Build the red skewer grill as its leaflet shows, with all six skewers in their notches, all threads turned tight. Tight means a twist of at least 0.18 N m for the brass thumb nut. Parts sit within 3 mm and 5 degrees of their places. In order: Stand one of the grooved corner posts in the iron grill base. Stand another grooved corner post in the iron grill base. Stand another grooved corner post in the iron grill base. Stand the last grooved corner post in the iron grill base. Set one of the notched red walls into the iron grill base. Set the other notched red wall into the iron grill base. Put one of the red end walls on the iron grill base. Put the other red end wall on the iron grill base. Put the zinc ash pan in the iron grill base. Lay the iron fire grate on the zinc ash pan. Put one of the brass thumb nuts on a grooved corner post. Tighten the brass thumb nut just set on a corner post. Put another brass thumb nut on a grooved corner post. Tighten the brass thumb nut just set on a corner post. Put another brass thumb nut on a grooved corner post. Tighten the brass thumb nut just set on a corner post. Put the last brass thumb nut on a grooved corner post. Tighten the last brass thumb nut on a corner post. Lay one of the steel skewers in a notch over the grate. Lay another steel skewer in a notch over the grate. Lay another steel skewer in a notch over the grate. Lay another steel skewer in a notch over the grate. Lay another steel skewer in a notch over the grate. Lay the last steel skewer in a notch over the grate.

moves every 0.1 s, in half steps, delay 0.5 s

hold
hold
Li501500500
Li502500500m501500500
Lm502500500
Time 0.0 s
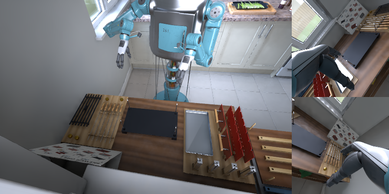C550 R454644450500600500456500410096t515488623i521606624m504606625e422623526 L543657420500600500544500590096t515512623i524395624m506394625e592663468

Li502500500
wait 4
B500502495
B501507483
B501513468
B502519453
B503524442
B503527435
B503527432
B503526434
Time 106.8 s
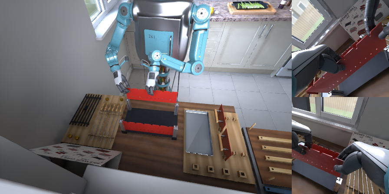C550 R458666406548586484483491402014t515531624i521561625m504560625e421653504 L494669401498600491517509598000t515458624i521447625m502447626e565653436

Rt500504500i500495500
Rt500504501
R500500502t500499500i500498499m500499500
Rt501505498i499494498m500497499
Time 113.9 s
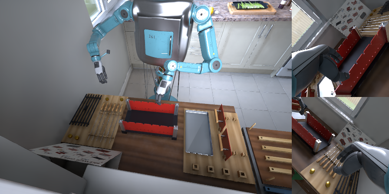C550 R414670437517599497501496400026t515526624i522568626m504567626e397628534 L509683397498600493544507590052t515486624i521419625m504420625e592651436

R483502512 L607500479502538498500
L607500477502538498500
L607500477502536498500
L605500477502536498500
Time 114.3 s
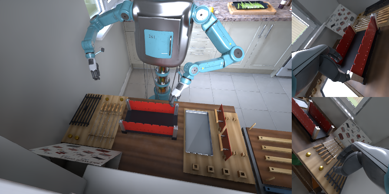C550 R397671449503600499507499400026t515526624i522568626m504567626e394616544 L534683392498600496569504572058t515490625i521417625m504417625e618635436

L605500477502536498500
L605500479502538498500
L603502481502540496500
L599504480500540498500
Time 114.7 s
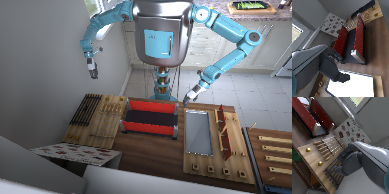C550 R393672451500600500509500400026t515526624i522568626m504567626e394615546 L557683387499600498586502550058t515490625i521417625m504417625e634615438

L590512481500538498500
L578522484500538496500
L560536488500536496500
L541544492500530496500
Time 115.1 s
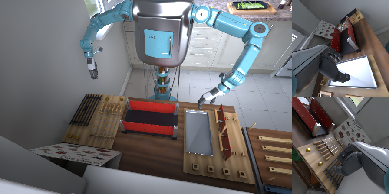C550 R393672451500600500509500400026t515526624i522568626m504567626e394615546 L579683382500600499597501526058t515490625i521417625m504417625e638606440

L520544498500524496500
L506536499500516496500
L500520500500508498500
L500508500
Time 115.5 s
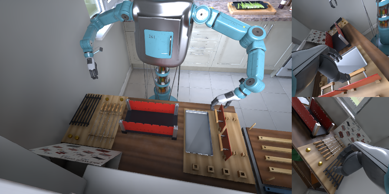C550 R394672451500600500509500400026t515526624i522568626m504567626e394615546 L596685378501600499600500502058t515490625i521417625m504417625e636610439

hold
hold
hold
hold
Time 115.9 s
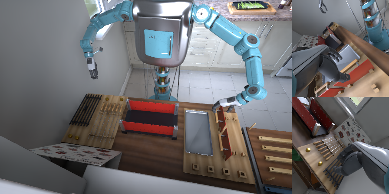C550 R393672451500600500509500400026t515526624i522568626m504567626e394615546 L602693377502600499599498484058t515490625i521417625m504417625e630617434

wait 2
L500514500
L500528498
L500542498
L502548498t500497500i500503500m500503500
L500544500t500495500i500505500m500505500
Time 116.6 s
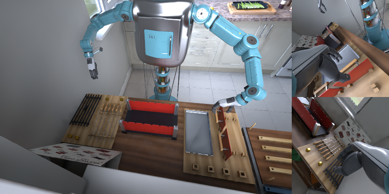C550 R393672451500600500509500400026t515526624i522568626m504567626e394615546 L602694377502600499599498483058t515490625i521417625m504417625e629618434

L500534500t500495500i500505500
L500520500t500495500i500505500m500505500
Lt500496500i500505500m500505500
Lt500496500i500505500m500505500
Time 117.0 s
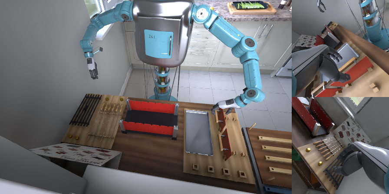C550 R393672451500600500509500400026t515526624i522568626m504567626e394615546 L602700377502600500599498483058t515490625i521417625m504417625e627621433

Lt500496500i500505500m500505500
Lt500499500i500501500m501500500
Lt501487498i500507499m500503499
Lt502474494i500515497m500507498
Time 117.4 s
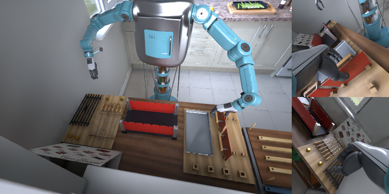C550 R393672451500600500509500400026t515526624i522568626m504567626e394615546 L602707377502600500599498483048t515485625i521422625m504422625e622626431

Lt503466489i499522494m500511496
hold
Lt503466489i499524493m500514496
hold
L500492500
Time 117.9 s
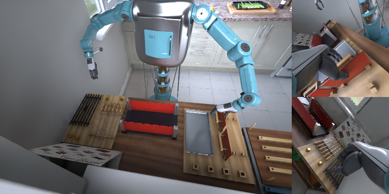C550 R393672451500600500509500400026t515526624i522568626m504567626e394615546 L602707377502600499599498483042t515483625i521426626m504425625e622626431

L500480498
L500464498
L500448500e528464505
L500432500
L500418500
L500410500
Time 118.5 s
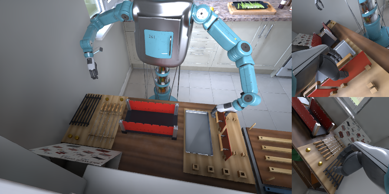C550 R394672451500600500509500400026t515526624i522568626m504567626e394615546 L602706377502600500599498483039t515480624i521427625m504426625e623626431

L500404500
L500406500
L500416500
L498432500
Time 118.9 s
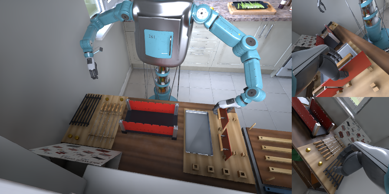C550 R394672451500600500509500400026t515526624i522568626m504567626e394614546 L602695377502600499599498483039t515481624i521427625m504426625e628619433

L500452500
L500472500
L500488500
hold
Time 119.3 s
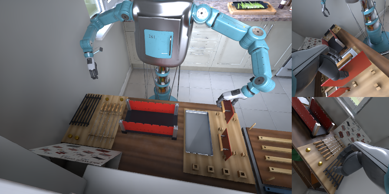C550 R393672451500600500509500400026t515526624i522568626m504567626e394615546 L602676377502600499599498483039t515481624i521427625m504426625e634609436

hold
B502500495
B506501480
L498498500 B511501463
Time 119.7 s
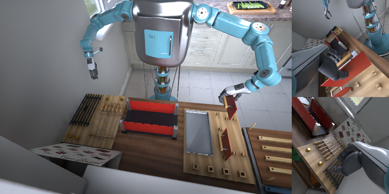C550 R394672451500600500509500400026t515526624i522568626m504567626e394615546 L602667377502600499599498483039t515481624i521427625m504426625e636604437

B515501452
B515501452
B511501463
B505500482
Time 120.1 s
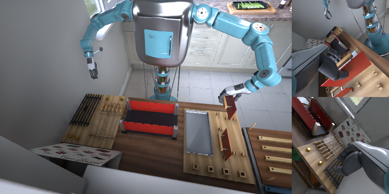C550 R393671453500600500507500400026t515526624i522568626m504567626e395615546 L600667376502600499598498482039t515481624i521427625m504426625e636604436

hold
hold
hold
hold
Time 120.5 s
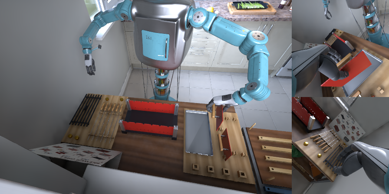C550 R385672464500600500494500400026t515526624i522568626m504567626e399615557 L579667360502600499595498468039t515481624i521427625m503426625e624604416

hold
hold
hold
hold
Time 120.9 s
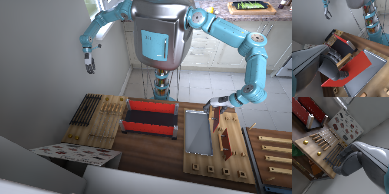C550 R384672466500600500492500400026t515526624i522568626m504567626e401615560 L577667358502600499594498467039t515481624i521427625m503426625e621604412

hold
L485498504
L465498508
L440498512500498500500
L418498515500496500500
L401498520500496500500
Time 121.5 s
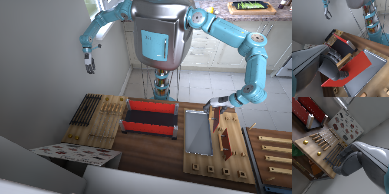C550 R384672466500600500492500400026t515526624i522568626m504567626e401615560 L577667358502600499594498467039t515481624i521427625m503426625e621604412

L391498523500496502500
L387498524500496502500
L387498524500496500500
L387498522500496500500
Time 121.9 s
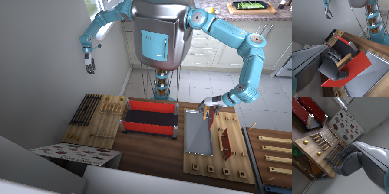C550 R384672466500600500492500400026t515526624i522568626m504567626e401615560 L568667360502600499595498468039t515481624i521427625m503426625e620605411

L387500522500496502500e447530472
L387500524500496502500e441528472
L387498524500496502500e435528471
L387498524500496502500
